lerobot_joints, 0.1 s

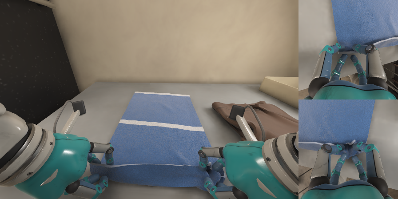R joints 68 47 -102 142 -154 75 77, 288 -128 826, 37 23 -90, -62 -66 -42, 30, tips 0 -21 122, 23 0 122, 0 23 122, -12 0 123. L joints 71 46 -101 140 -151 68 71, 293 102 831, 33 -30 -90, 54 -71 44, 22, tips 0 23 123, 20 0 123, 0 -12 124, -18 0 122. Torso joints 448. Base. Head 0 29. Camera 168 0 1068, 88 0 -48, 0 -100 0
{"right_j1.pos": 68.3, "right_j2.pos": 46.9, "right_j3.pos": -102.0, "right_j4.pos": 142.3, "right_j5.pos": -154.4, "right_j6.pos": 75.0, "right_j7.pos": 76.9, "right_grip.pos": 24, "right_thumb_x.pos": 0.0, "right_thumb_y.pos": -20.7, "right_thumb_z.pos": 122.3, "right_index_x.pos": 23.4, "right_index_y.pos": 0.0, "right_index_z.pos": 122.0, "right_middle_x.pos": 0.0, "right_middle_y.pos": 22.5, "right_middle_z.pos": 122.3, "right_ring_x.pos": -12.0, "right_ring_y.pos": 0.0, "right_ring_z.pos": 123.5, "left_j1.pos": 70.6, "left_j2.pos": 45.8, "left_j3.pos": -100.9, "left_j4.pos": 139.7, "left_j5.pos": -151.4, "left_j6.pos": 68.2, "left_j7.pos": 70.8, "left_grip.pos": 17, "left_thumb_x.pos": 0.0, "left_thumb_y.pos": 23.1, "left_thumb_z.pos": 123.2, "left_index_x.pos": 19.7, "left_index_y.pos": 0.0, "left_index_z.pos": 122.9, "left_middle_x.pos": 0.0, "left_middle_y.pos": -12.1, "left_middle_z.pos": 123.7, "left_ring_x.pos": -17.6, "left_ring_y.pos": 0.0, "left_ring_z.pos": 122.4, "t1.pos": 448.4, "forward.pos": 0.0, "left.pos": 0.0, "turn_left.pos": 0.0, "pan.pos": 0.0, "tilt.pos": 28.7}

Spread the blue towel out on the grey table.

{"right_j1.pos": 68.6, "right_j2.pos": 47.1, "right_j3.pos": -101.7, "right_j4.pos": 142.5, "right_j5.pos": -152.9, "right_j6.pos": 74.8, "right_j7.pos": 76.8, "right_grip.pos": 52, "right_thumb_x.pos": 0.0, "right_thumb_y.pos": -38.7, "right_thumb_z.pos": 123.3, "right_index_x.pos": 39.3, "right_index_y.pos": 0.0, "right_index_z.pos": 123.0, "right_middle_x.pos": 0.0, "right_middle_y.pos": 38.5, "right_middle_z.pos": 123.3, "right_ring_x.pos": -46.1, "right_ring_y.pos": 0.0, "right_ring_z.pos": 119.5, "left_j1.pos": 70.9, "left_j2.pos": 45.9, "left_j3.pos": -100.6, "left_j4.pos": 139.9, "left_j5.pos": -149.7, "left_j6.pos": 68.4, "left_j7.pos": 70.9, "left_grip.pos": 52, "left_thumb_x.pos": 0.0, "left_thumb_y.pos": 38.0, "left_thumb_z.pos": 123.2, "left_index_x.pos": 39.7, "left_index_y.pos": 0.0, "left_index_z.pos": 122.9, "left_middle_x.pos": 0.0, "left_middle_y.pos": -40.6, "left_middle_z.pos": 121.2, "left_ring_x.pos": -38.6, "left_ring_y.pos": 0.0, "left_ring_z.pos": 123.4, "t1.pos": 448.4, "forward.pos": 0.1, "left.pos": 0.0, "turn_left.pos": 0.0, "pan.pos": 0.0, "tilt.pos": 28.6}
